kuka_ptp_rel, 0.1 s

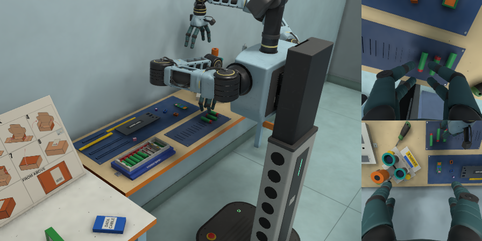R joints 122 32 -104 80 -65 98 136, 512 -160 316, 0 0 -100, 0 100 0, 112, tips 19 -66 131, 19 66 131, -19 66 131, -19 -66 131. L joints 86 12 -98 110 -97 86 24, 329 -26 75, 0 4 -100, 26 -96 -4, 22, tips 19 19 131, 19 -19 131, -19 -19 131, -19 19 131. Torso joints 635. Base. Camera -564 1216 901, 56 -66 -51, -75 -66 3

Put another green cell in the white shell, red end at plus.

L: PTP_REL {A1 -0.66, A2 -1.04, A3 -0.65, A4 -1.29, A5 -0.78, A6 -0.92, A7 -2.49}
L: GRIP(21.8)
